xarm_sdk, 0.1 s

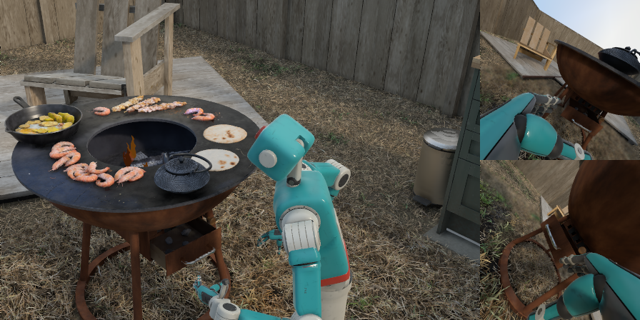R 162 -266 408, 33 -5 -94, 93 -13 34, 63, tips 10 -8 81, 14 70 82, 3 70 83, -8 70 80, -19 69 68. L 325 108 584, -19 -97 -13, -98 18 9, 63, tips 10 8 81, 14 -69 82, 3 -70 83, -8 -70 80, -19 -69 68. Camera 206 1234 1580, 4 -88 -48, -100 -5 1
right.set_servo_cartesian([162.1, -266.5, 408.5, 160.3, 0.0, 81.8])
right.set_gripper_position(850)
right.move_thumb(10.1, -7.7, 81.3)
right.move_index(14.0, 69.5, 82.1)
right.move_middle(2.6, 69.8, 82.6)
right.move_ring(-8.3, 70.1, 80.4)
right.move_little(-18.7, 68.7, 67.6)
left.set_servo_cartesian([324.6, 108.3, 584.3, 143.4, -80.9, -64.1])
left.set_gripper_position(850)
left.move_thumb(9.9, 7.6, 81.4)
left.move_index(13.9, -69.4, 82.1)
left.move_middle(2.6, -69.7, 82.7)
left.move_ring(-8.3, -70.2, 80.2)
left.move_little(-18.6, -68.6, 67.6)

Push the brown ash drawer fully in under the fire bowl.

right.set_servo_cartesian([162.8, -266.5, 402.0, 160.3, 0.0, 81.8])
right.move_thumb(10.1, -8.0, 81.4)
right.move_index(13.9, 68.9, 82.7)
right.move_middle(2.6, 70.2, 83.4)
right.move_ring(-8.2, 70.3, 80.4)
right.move_little(-18.6, 68.0, 67.4)
left.set_servo_cartesian([324.4, 108.1, 577.7, 143.6, -80.9, -64.2])
